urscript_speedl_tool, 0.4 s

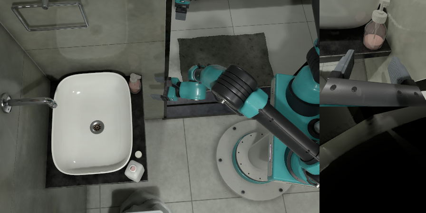R 82 981 755, 0 100 0, 15 0 99, 94. L -24 1275 533, -93 32 20, 21 0 98, 75. Camera 2077, -1 94 33, 100 1 0

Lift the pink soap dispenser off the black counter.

speedl(in_tool([0.000, 0.000, 0.000, 0.00, 0.00, 0.00]), a=5) # right
rq_move(0) # right
speedl(in_tool([-0.018, 0.011, 0.130, 0.09, 0.38, -0.03]), a=5) # left
rq_move(52) # left
